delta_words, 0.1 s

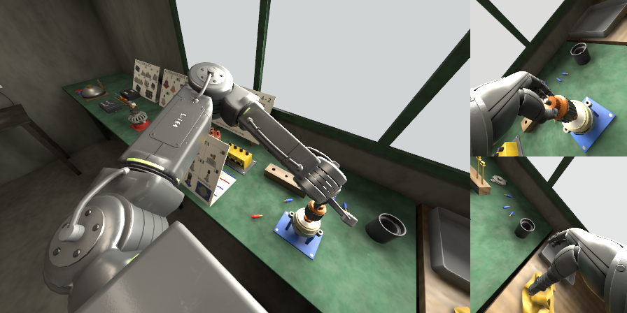R 531 390 -4, 0 100 0, 50 0 87, 81, tips 13 -9 104, 20 88 104, 6 89 106, -8 34 55, -18 33 50. L 247 419 227, 2 100 -1, -81 1 -59, 20, tips 11 -23 104, 19 -56 106, 4 -55 105, -9 -36 47, -19 -35 42. Base. Camera 662, 0 70 71, 100 0 0

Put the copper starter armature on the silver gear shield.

R right 0t500500500i500500500l500500500 L down 14 tipaway 0 close 15t503467485i498518494m500516493r500500500l500500500 B500500500
